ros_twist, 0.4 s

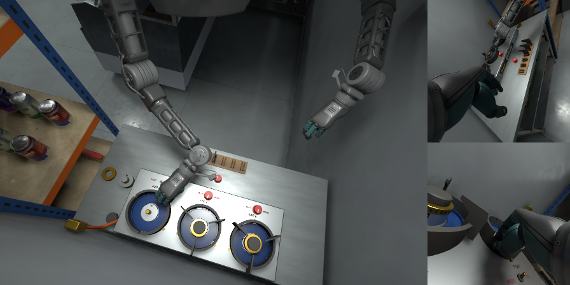R 612 -161 104, 31 -38 -87, 57 -66 49, 2, tips 17 38 123, 20 58 126, 3 53 125, -13 54 121. L 428 381 255, 14 10 -99, -49 87 2, 36, tips 15 -22 124, 24 -72 126, 7 -72 126, -10 -40 66. Base. Camera 744 -35 917, -41 7 -91, 8 100 4

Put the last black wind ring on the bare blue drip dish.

right_twist: {linear: {x: -0.001, y: 0.000, z: -0.006}, angular: {x: 0.02, y: 0.01, z: 0.00}}
right_gripper: {position: 0.009}
right_thumb: {thumb_x: -0.001, thumb_y: -0.099, thumb_z: 0.047}
right_index: {index_x: 0.000, index_y: 0.073, index_z: 0.029}
right_middle: {middle_x: -0.002, middle_y: 0.036, middle_z: 0.015}
right_ring: {ring_x: -0.003, ring_y: 0.022, ring_z: 0.006}
left_twist: {linear: {x: 0.000, y: 0.000, z: 0.000}, angular: {x: 0.00, y: 0.00, z: 0.00}}
left_gripper: {position: 0.035}
left_thumb: {thumb_x: 0.000, thumb_y: 0.000, thumb_z: 0.000}
left_index: {index_x: 0.000, index_y: 0.000, index_z: 0.000}
left_middle: {middle_x: 0.000, middle_y: 0.000, middle_z: 0.000}
left_ring: {ring_x: 0.000, ring_y: 0.000, ring_z: 0.000}
cmd_vel: {linear: {x: 0.000, y: 0.000}, angular: {z: 0.000}}
